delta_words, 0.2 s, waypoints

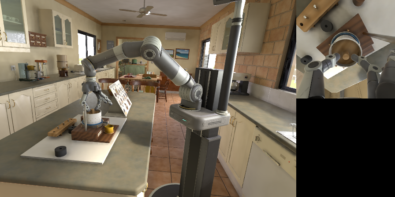R -343 341 1033, 2 100 1, 68 -2 73, 33, tips 0 -29 176, 30 124 158, 0 27 178, -30 122 158. Base. Camera 1426, 1 24 97, 100 -5 0

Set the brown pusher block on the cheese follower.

R left 3 up 35 away 4 ccw 5 open 1t500499500i500501500m500499500r500502499 B500500500
